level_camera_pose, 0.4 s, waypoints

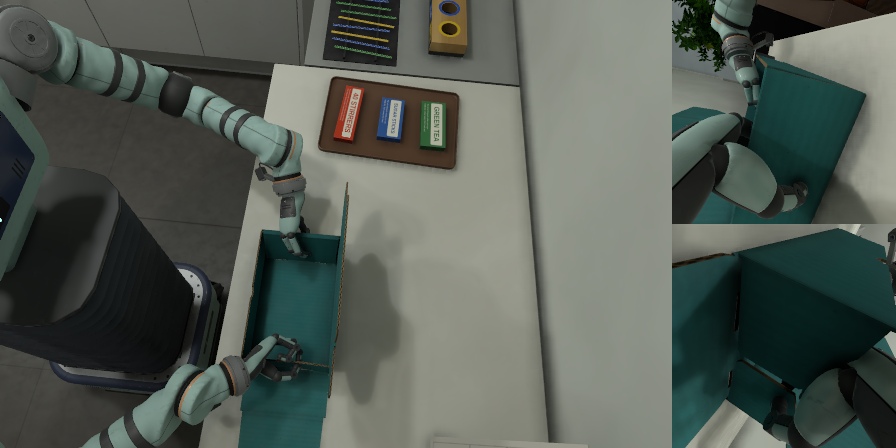R -32 890 136, 89 41 -19, 19 6 98, 0, tips 15 31 90, 16 43 91, 5 38 53. L -35 906 374, 43 86 -27, 19 21 96, 22, tips 13 -26 103, 18 -61 105, 3 -60 105. Base. Camera 941, 3 91 42, 100 -3 0
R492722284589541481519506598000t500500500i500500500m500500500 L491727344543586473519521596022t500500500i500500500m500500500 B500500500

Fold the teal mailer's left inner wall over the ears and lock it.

R492723284589541480519506598000t502512494i503487491 L492726344543586472519521596004t501489497i500514497m500505499
